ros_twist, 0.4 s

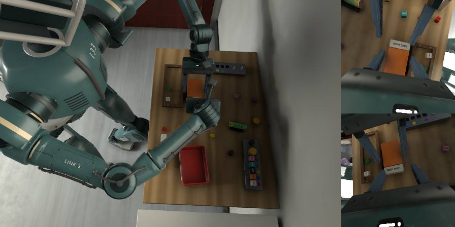R 418 202 51, -28 58 -76, 91 42 0, 70. L 382 245 43, 21 -45 -87, -91 -42 0, 70. Base. Camera 513 -245 841, -19 40 -90, 89 46 2

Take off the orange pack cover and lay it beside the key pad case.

right_twist: {linear: {x: 0.000, y: 0.000, z: 0.000}, angular: {x: 0.00, y: 0.00, z: 0.00}}
right_gripper: {position: 0.070}
left_twist: {linear: {x: -0.001, y: 0.001, z: -0.026}, angular: {x: 0.00, y: 0.00, z: 0.00}}
left_gripper: {position: 0.026}
cmd_vel: {linear: {x: 0.000, y: 0.000}, angular: {z: 0.000}}
